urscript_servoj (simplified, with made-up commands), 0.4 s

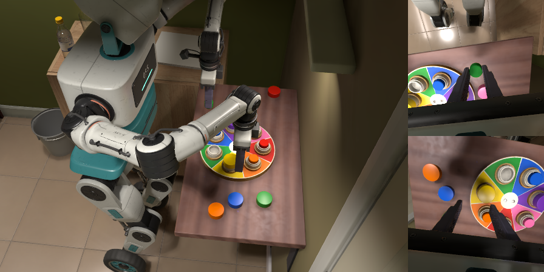R joints 115 27 -110 94 -68 81 -125, 468 -112 101, 0 0 -100, -11 99 0, 67. L joints 120 39 -109 130 109 -77 92, 317 133 80, 0 1 -100, -12 99 1, 30. Torso joints 357. Base. Camera 527 -854 1094, -14 62 -77, 97 22 0
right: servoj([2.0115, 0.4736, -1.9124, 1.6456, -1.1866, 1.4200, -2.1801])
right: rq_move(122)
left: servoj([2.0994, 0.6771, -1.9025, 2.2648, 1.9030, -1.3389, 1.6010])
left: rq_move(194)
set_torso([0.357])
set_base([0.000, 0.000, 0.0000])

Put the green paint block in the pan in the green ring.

right: servoj([1.9573, 0.4869, -1.9354, 1.4650, -1.2119, 1.4393, -2.3638])
left: servoj([2.0798, 0.3677, -1.8373, 1.9977, 1.9844, -1.3253, 1.6367])
left: rq_move(210)
